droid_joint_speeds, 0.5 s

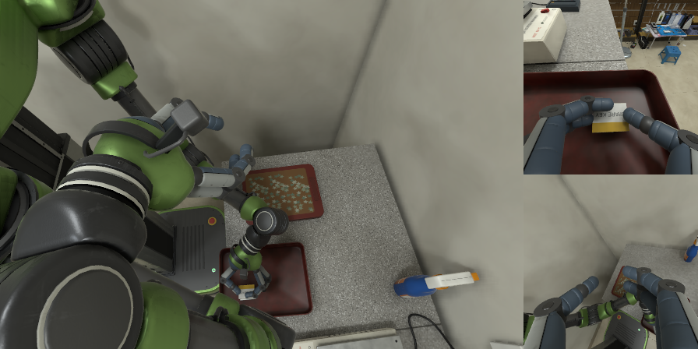R joints 31 72 132 -62 94 -27, 399 -175 1459, 55 57 -61, 48 -82 -32, 33, tips 0 -26 145, 12 25 147, -12 25 147. L joints -45 25 80 61 -107 34, 364 -316 905, -10 -76 -64, -99 17 -4, 23, tips 0 24 129, 12 -5 130, -12 -28 130. Torso joints 584. Camera 431 -369 1732, 2 46 -89, 99 -12 -4

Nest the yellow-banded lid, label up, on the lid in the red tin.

[0.00, 0.00, 0.00, 0.00, 0.00, 0.00, 0.74, 0.000, 0.000, 0.000, 0.000, 0.000, 0.000, 0.000, 0.000, 0.000, 0.00, 0.04, -0.09, 0.03, 0.01, 0.07, 0.83, 0.000, 0.000, 0.000, 0.000, 0.000, 0.000, 0.000, 0.000, 0.000, 0.000]
